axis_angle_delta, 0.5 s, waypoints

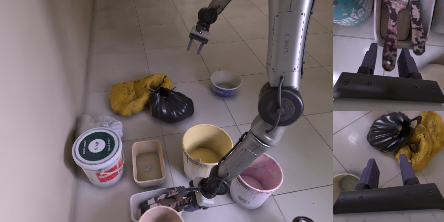R 117 -236 330, 39 45 -80, 92 -28 28, 42. L 206 429 97, 54 4 -84, 7 -100 0, 42. Base. Camera 304 792 953, -3 -70 -71, -100 5 0

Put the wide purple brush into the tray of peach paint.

right position: 0.0 0.0 0.0
left position: 0.0 0.0 0.0; gripper: 0.0
base: 0.0 0.0 0.0
